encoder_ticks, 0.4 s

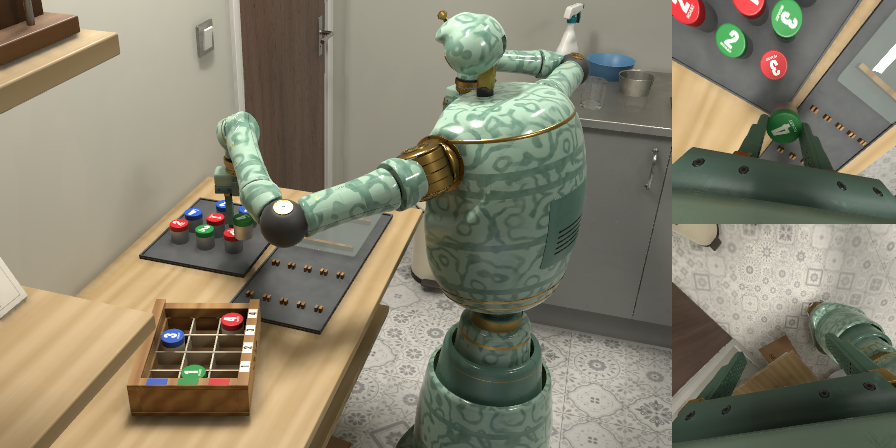R joints 123 86 -102 135 -122 119 -76, 341 -353 990, 0 0 -100, -100 8 0, 110. L joints 73 70 -49 107 136 -136 35, 454 404 979, 0 0 -100, -75 -66 0, 43. Torso joints 270. Base. Camera -695 1463 1820, 56 -68 -48, -77 -64 1
3447,3030,889,3587,664,3398,1178,110,2875,2847,1493,3265,3601,497,2449,43,270,0,0,2048

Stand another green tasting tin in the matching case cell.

3448,3030,889,3588,663,3400,1178,110,2703,3077,1589,3260,3553,688,1965,33,270,0,0,2048
